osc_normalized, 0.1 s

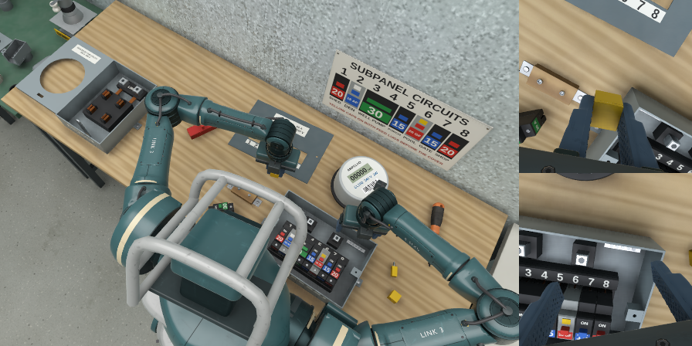R 376 -170 959, 0 0 -100, 38 -93 0, 87. L 404 110 960, -1 2 -100, 29 -96 -2, 24. Base. Camera -25 -105 1977, 36 22 -91, 55 -83 1

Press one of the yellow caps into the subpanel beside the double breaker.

[0.000, 0.000, 0.000, 0.000, 0.000, 0.000, -0.59, -0.001, -0.007, -0.001, 0.000, 0.000, 0.000, 0.99, 0.000, 0.000, 0.000]
